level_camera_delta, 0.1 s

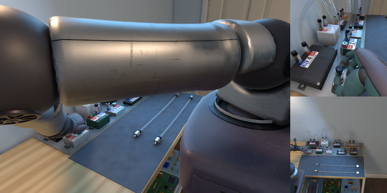R -319 390 574, -53 77 35, 50 -5 86, 5, tips 17 33 107, 18 61 109, 6 45 62, -10 43 56, -22 42 51. Base. Camera 451, -1 40 91, 100 3 0

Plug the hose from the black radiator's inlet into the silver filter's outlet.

R501502501500500500495t501525481i506474479m500500500r500499500l501500500 B500500500
